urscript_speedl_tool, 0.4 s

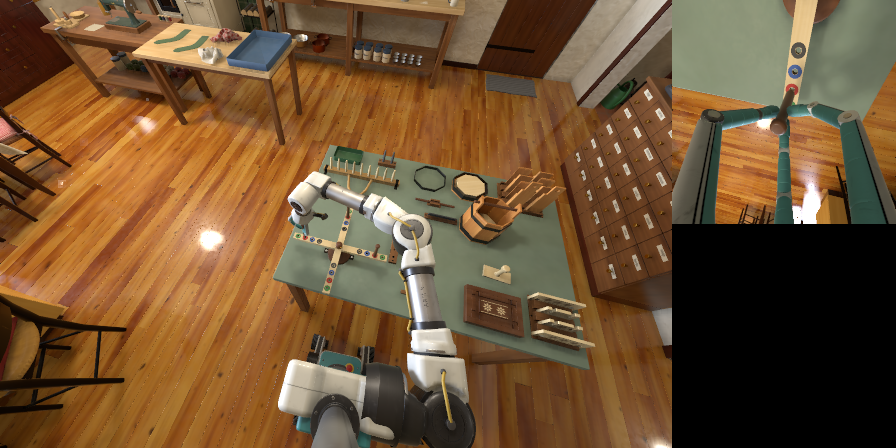R -144 925 538, -13 97 19, -62 8 -78, 9, tips 0 -13 198, 10 5 198, -7 4 198. Base. Camera 1910, 0 86 52, 100 0 0

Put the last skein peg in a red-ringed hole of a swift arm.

speedl(in_tool([0.001, 0.000, 0.004, 0.00, 0.00, 0.00]), a=5)
rq_move(255)
set_thumb([0.000, 0.000, 0.000])
set_index([0.000, 0.000, 0.000])
set_middle([0.000, 0.000, 0.000])
set_base([0.000, 0.000, 0.000])
